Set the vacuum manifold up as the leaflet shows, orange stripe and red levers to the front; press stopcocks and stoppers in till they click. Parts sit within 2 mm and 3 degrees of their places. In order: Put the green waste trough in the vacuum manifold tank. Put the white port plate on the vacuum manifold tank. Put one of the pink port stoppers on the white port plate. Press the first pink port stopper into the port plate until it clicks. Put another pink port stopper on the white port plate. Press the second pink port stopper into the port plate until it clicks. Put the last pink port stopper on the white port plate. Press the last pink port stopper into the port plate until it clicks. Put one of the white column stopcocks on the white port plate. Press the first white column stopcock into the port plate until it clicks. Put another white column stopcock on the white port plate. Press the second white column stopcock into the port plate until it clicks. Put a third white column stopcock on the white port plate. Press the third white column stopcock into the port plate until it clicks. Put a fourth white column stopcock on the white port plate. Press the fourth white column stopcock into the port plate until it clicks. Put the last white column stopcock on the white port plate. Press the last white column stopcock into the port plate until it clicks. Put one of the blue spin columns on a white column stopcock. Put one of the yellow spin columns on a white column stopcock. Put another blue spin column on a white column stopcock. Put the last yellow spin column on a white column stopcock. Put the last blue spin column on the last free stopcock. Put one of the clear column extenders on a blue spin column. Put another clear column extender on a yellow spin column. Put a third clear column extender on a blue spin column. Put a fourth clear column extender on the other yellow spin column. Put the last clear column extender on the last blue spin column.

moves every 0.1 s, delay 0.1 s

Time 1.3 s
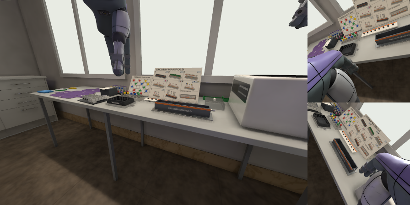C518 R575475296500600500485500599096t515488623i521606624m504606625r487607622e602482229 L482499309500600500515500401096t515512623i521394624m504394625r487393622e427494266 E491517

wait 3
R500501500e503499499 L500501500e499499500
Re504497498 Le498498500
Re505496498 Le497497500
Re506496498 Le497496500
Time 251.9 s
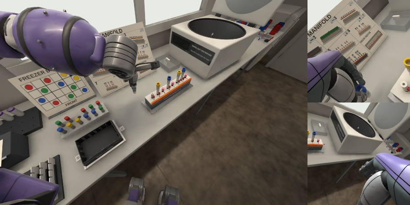C555 R598531275500600500520500598096t515488623i521606624m504606625r487607622e623536208 L483580329499600500524500403012t515467624i523440625m506440625r490457556e418518304 E512554

L536501504500507499500
L522500502
L509501501500502500500
hold
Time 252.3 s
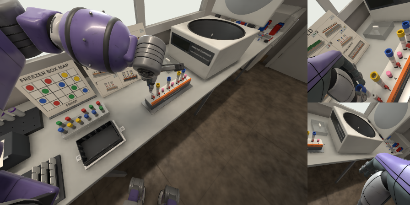C555 R598532275500600500520500598096t515488623i521606624m504606625r487607622e622538209 L497581331500600500516500401012t515467625i523440625m506440625r490457556e427518308 E512554

hold
L499500500500500499500
L500500500
hold
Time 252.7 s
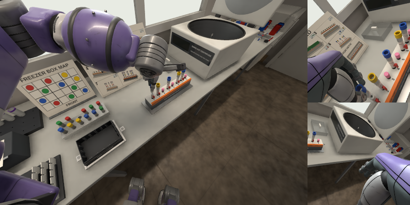C555 R598532275500600500520500598096t515488623i521606624m504606625r487607622e622538209 L497581331500600500515500401012t515467625i523440625m506440625r490457556e426518307 E512554

L500504500499500499500
L500508501
L500509501499500499500
L500508500
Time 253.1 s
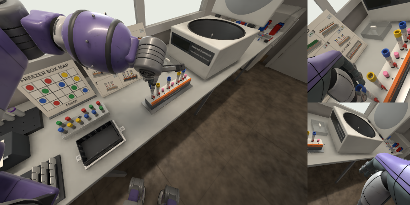C555 R598532275500600500520500598096t515488623i521606624m504606625r487607622e623538209 L497583331501600499515499401012t515467625i523440625m506440625r490457556e426520307 E512554

L499506500
hold
hold
hold
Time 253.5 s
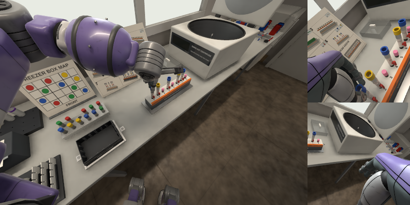C555 R598532275500600500520500598096t515488623i521606624m504606625r487607622e622538209 L497585331502600498515498401012t515467625i523440625m506440625r490457556e426521307 E512554

Lt501494498i500502499m500503499
Lt500501500i500501500m500501500
Li500499500m500499500
Lt500501500i500498500m500498500
Lt500501500i500497500m500497500
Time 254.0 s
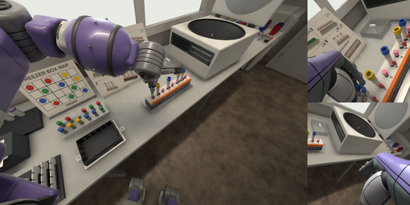C555 R598532275500600500520500598096t515488623i521606624m504606625r487607622e622538209 L497585331502600498515498401015t515469625i524439625m506439625r490457556e426521307 E512554

Lt500503500i500497500m500497500
Lt500508500i500492500m500492500r500502504
Lt500509500i500491500m500491500r500503506
Lr500503507
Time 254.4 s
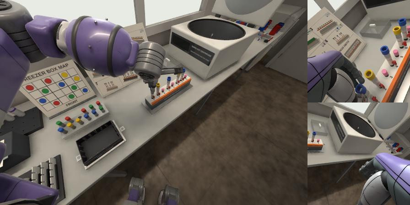C555 R598532275500600500520500598096t515488623i521606624m504606625r487607622e622538209 L497585331502600498515498401029t514475625i524432625m506431625r490458559e426521307 E512554

Lr500501505
Lr500500504
hold
L496495499r500500502
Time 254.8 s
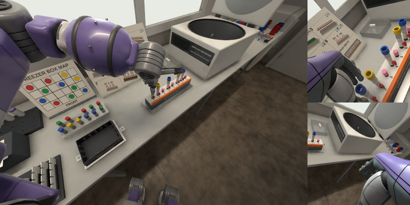C555 R598532275500600500520500598096t515488623i521606624m504606625r487607622e623538209 L497585331502600498515498401036t514479625i524428625m506428626r490460565e426521307 E512554

L488486499
L472483497
L453487494500501500500e452492477
L439492493e439496465
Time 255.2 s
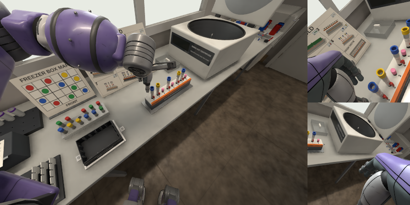C555 R598532275500600500520500598096t515488623i521606624m504606625r487607622e622537208 L486579330502600499515498401036t514479625i524428625m506428626r490460566e414518302 E512554

L434494493500501500500e436502455
L435495493500501501500e441505447
L434496492500502501500
L434496492
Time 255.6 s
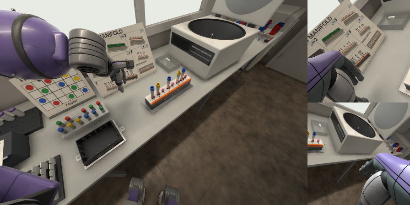C555 R598532275500600500520500598096t515488623i521606624m504606625r487607622e622538208 L458577327501600499513499401036t514479625i524428625m506428626r490460566e388520280 E512554

L433495492500501500500
L434495493
L434496493500501501500
L433496493e487521434
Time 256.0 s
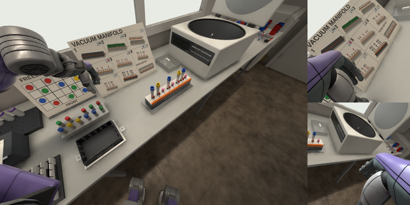C555 R598532275500600500520500598096t515488623i521606624m504606625r487607622e623537209 L431575323501600499511499401036t514479625i524428625m506428626r490460566e374527250 E512554

L433496492500501501500
L434495492
L434496493500502501500
L435496493e503509466
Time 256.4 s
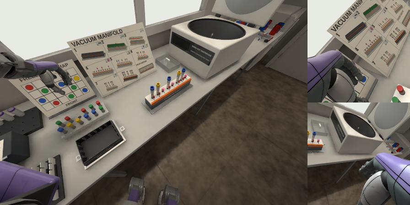C555 R598531275500600500520500598096t515488623i521606624m504606625r487607622e623537208 L403573320501600499509499400036t514479625i524428625m506428626r490460566e373534228 E512554

L433496492e504510475
L435495493500501501500e503507482
L435495493500502501500e502504490
L436495493e501503497
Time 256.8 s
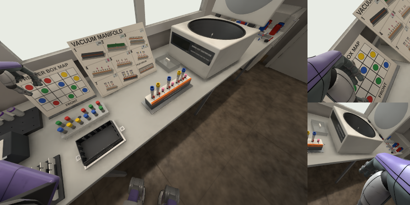C555 R598531275500600500520500598096t515488623i521606624m504606625r487607622e623537208 L375571317501600500507499400036t514479625i524428625m506428626r490460566e375537220 E512554

L435496492500501501500e500502502
L433496493500501501500e498498510
L435497493500501501500e497495515
L440507493500501501500e497498519
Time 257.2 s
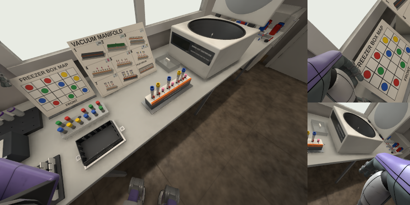C555 R598531275500600500520500598096t515488623i521606624m504606625r487607622e623537208 L347569313501600500506499400036t514479625i524428625m506428626r490460566e374536223 E512554

L446524494500501501500
L461542496500501501500
L479555498
L493553499
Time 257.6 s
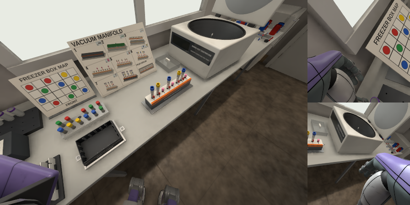C555 R598531275500600500520500598096t515488623i521606624m504606625r487607622e623537208 L331585311501600500504500400036t514479625i524428625m506428626r490460566e374537229 E512554

L499541500
L500525500
L501511500
hold
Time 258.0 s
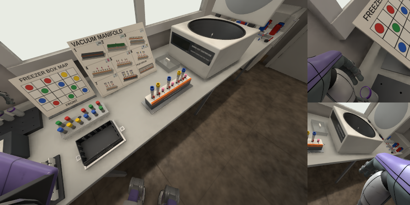C555 R598531275500600500520500598096t515488623i521606624m504606625r487607622e623537208 L330597311500600500504500400036t514479625i524428625m506428626r490460566e374540230 E512554

hold
hold
L500508500
L499515500
L499512500e501499501
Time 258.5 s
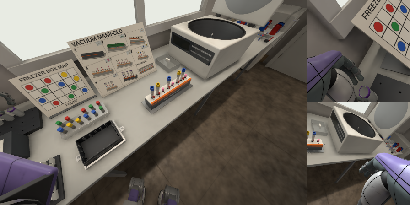C555 R598531275500600500520500598096t515488623i521606624m504606625r487607622e623537208 L330599311500600500505500400036t514479625i524428625m506428626r490460566e374540231 E512554

hold
hold
hold
Lt501496500i500502500m500503500
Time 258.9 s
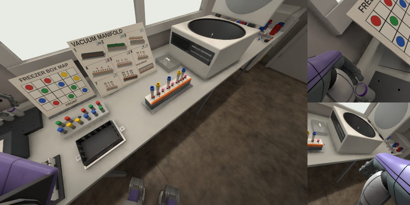C555 R598531275500600500520500598096t515488623i521606624m504606625r487607622e623537208 L330601311500600500505500400036t514479625i524428625m506428626r490460566e374540231 E512554

Lt501493500i500505500m500506500
hold
Lt500494500i500505500m500506500
Lt500495500i500505500m500506500
Lt500495500i500505500m500506500
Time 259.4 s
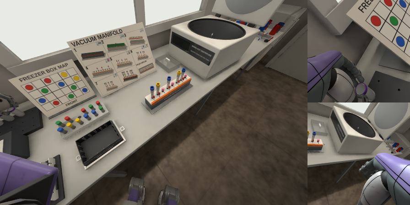C555 R598531275500600500520500598096t515488623i521606624m504606625r487607622e623537208 L330601311500600500505500400022t515471625i524434625m506435626r490460566e374540231 E512554

Lt500498499i500501500m500501499
Lt500493498i500501499m500502498r500500499
Lt501488497i499503499m500504498r500500497
Lt501487496i499505498m500506498
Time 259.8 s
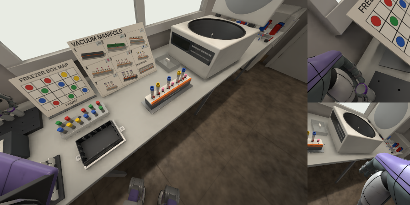C555 R598531275500600500520500598096t515488623i521606624m504606625r487607622e623537208 L330601311500600500505500400020t515471625i524435625m506436625r490460565e374540231 E512554

L500498500r500500497
L500488500i499507498m499507497r500500497
L500475500
L500459500r500500497
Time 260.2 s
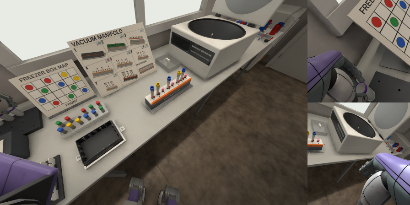C555 R598531275500600500520500598096t515488623i521606624m504606625r487607622e623537208 L330597311500600500504500400019t516469624i524435625m506436625r490460561e374538230 E512554

L502448500
L512444503t500488497m500506498r500499497
L524447506
L541463511e501497489
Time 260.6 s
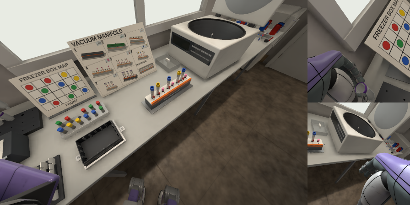C555 R598531275500600500520500598096t515488623i521606624m504606625r487607622e623537208 L333576312500600500504500400019t515470624i524435625m506437625r490459558e373533227 E512554

L554480514500501500500r500499498e501500489
L561492515e501501491
L563498516e500498497
L562500515e500499501
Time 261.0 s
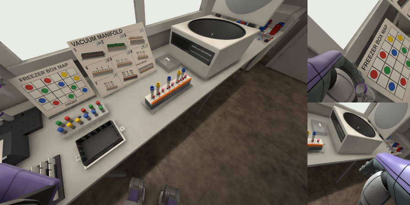C555 R598531275500600500520500598096t515488623i521606624m504606625r487607622e623537208 L355568318499600500504500400019t515470624i524435625m506437625r490458556e373533223 E512554

L563500516500501499500e499497507
L562499516e498495512
L562500516e499495520
L564499516500501499500e498495524
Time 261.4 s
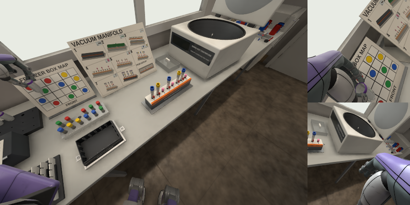C555 R598531275500600500520500598096t515488623i521606624m504606625r487607622e623537208 L382568324499600500503500400019t515470624i524435625m506437625r490458556e373531228 E512554

L563498516e499491529
L563500516e501492536
L562498516
L563499516500501500500
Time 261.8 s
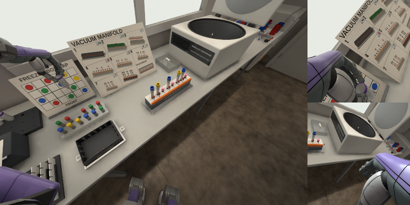C555 R598531275500600500520500598096t515488623i521606624m504606625r487607622e623537208 L408567331500600500502500400019t515470624i524435625m506437625r490458556e373528243 E512554

L563499516
L562499515
L563499515500501499500e521489556
L562499516e527488556
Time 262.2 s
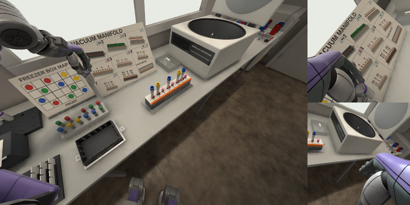C555 R598531275500600500520500598096t515488623i521606624m504606625r487607622e623537208 L435567338500600500501500400019t515470624i524435625m506437625r490458556e380523266 E512554

L561499516e533488555
L562499516e538489552
L562498515e543490548
L562498515501501500500e547491545
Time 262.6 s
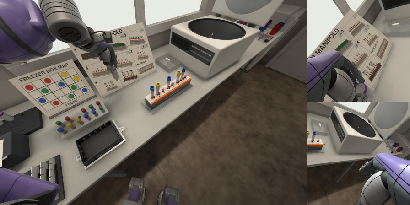C555 R598532275500600500520500598096t515488623i521606624m504606625r487607622e623537208 L461567345500600499501499400019t515470624i524435625m506437625r490458556e395519288 E512554

L563499516e551493541
L563499516e554494536
L564499516500501499500e558496531
L563499515e557497525
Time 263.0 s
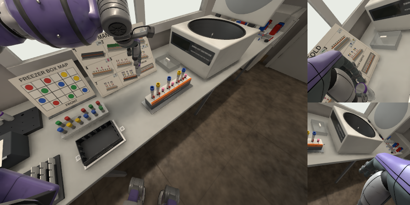C555 R598531275500600500520500598096t515488623i521606624m504606625r487607622e623537208 L487566351500600500500500400019t515470624i524435625m506437625r490458556e418516304 E512554

L562499515
L562499515501501500500
L563499516
L561499515e564500505
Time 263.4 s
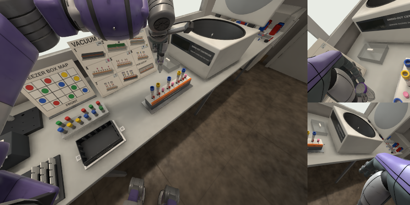C555 R598532275500600500520500598096t515488623i521606624m504606625r487607622e623537208 L513566358500600500499500400019t515470624i524435625m506437625r490458556e444516311 E512554

L557500514e563500500
L546499511501501500500
L530499508
L518499506
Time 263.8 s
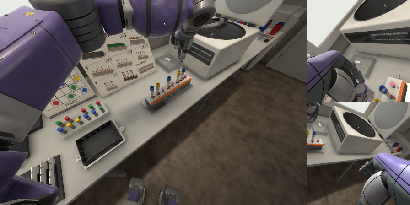C555 R598531275500600500520500598096t515488623i521606624m504606625r487607622e622537208 L535565363499600500498500400019t515470624i524435625m506437625r490458556e465517310 E512554

L512500504
L506500502
L502500501t499488497r500499500
hold
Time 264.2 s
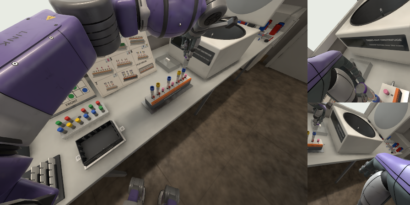C555 R598531275500600500520500598096t515488623i521606624m504606625r487607622e622537208 L539565365500600500498500400019t515470624i524435625m506437625r490458556e469517309 E512554

hold
L499505501500500499500
L498510501500500498500
L498513500
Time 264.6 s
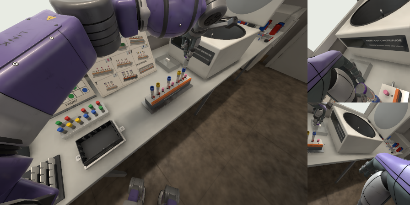C555 R598531275500600500520500598096t515488623i521606624m504606625r487607622e623537208 L539566365501600500498500400019t514470624i524436625m506437625r490457556e468518309 E512554

L499511500
L500507500
hold
hold
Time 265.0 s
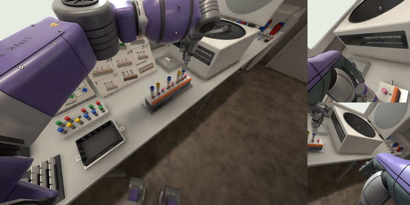C555 R598531275500600500520500598096t515488623i521606624m504606625r487607622e623537208 L539570365502600500498501400019t514470624i524436625m506437625r490457556e467520310 E512554

L500501500499500500500
hold
hold
Lt501491498i499504499m500504499
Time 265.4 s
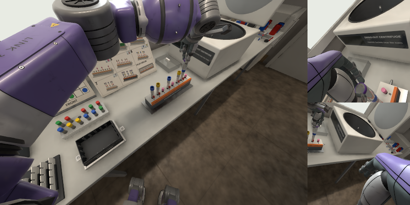C555 R598531275500600500520500598096t515488623i521606624m504606625r487607622e623537208 L539570365502600500498500400020t514470625i523435625m506436625r490457556e468520310 E512554

Lt500497500i500501500m500501500
Lt500501500i500499500m500499500
Lt500501500i500499500m500499500
Lt500502500i500498500m500498500
Lt500502500i500497500m500497500
Lt500507500i500494500m500494500r500501501
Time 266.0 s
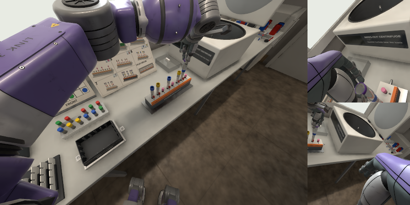C555 R598531275500600500520500598096t515488623i521606624m504606625r487607622e623537208 L539570365502600500498500400024t514472625i524433625m506434625r490457556e468520310 E512554

Lm500494500r500501505
Lt501505499i500497500r500503507
Lr500502507
Lt501500500r500501505
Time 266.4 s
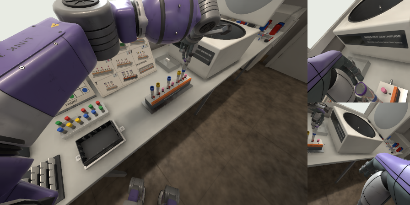C555 R598531275500600500520500598096t515488623i521606624m504606625r487607622e623537208 L539570365502600500498500400035t514478624i524428625m506428625r490460563e468520310 E512554

Lr500500503
L498499500r500500502
L491492498
L481485495500499500500
